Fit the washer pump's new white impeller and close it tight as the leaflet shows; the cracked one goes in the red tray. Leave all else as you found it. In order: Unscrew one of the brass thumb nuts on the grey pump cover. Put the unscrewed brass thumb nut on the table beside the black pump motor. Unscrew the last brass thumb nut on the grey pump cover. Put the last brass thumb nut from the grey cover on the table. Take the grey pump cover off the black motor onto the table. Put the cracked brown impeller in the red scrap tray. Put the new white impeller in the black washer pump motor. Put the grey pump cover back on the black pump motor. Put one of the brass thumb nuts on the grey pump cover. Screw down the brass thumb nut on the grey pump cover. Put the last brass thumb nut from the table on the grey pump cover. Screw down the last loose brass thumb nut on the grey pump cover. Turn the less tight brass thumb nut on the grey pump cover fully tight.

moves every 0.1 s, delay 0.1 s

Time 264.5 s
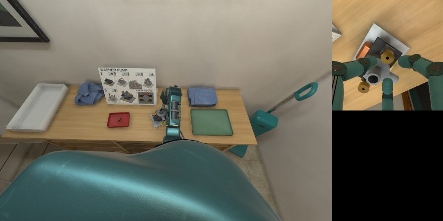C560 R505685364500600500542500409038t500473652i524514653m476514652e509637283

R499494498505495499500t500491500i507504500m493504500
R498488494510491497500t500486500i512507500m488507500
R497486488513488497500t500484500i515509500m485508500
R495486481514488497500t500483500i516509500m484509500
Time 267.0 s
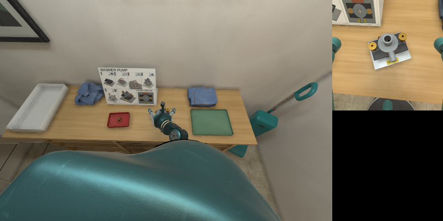C560 R495665334493577564587537466148t500415653i573542652m427542652e504645228

hold
hold
hold
hold
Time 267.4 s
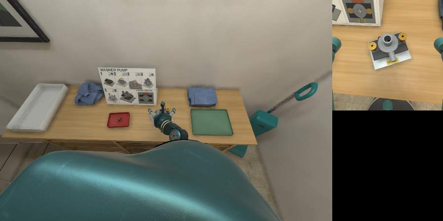C560 R495665334493577564587537466148t500415653i573542652m427542652e504645228

hold
hold
hold
hold
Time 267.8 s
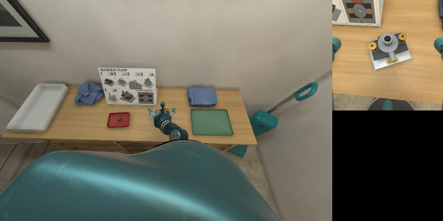C560 R495665334493577564587537466148t500415653i573542652m427542652e504645228

done
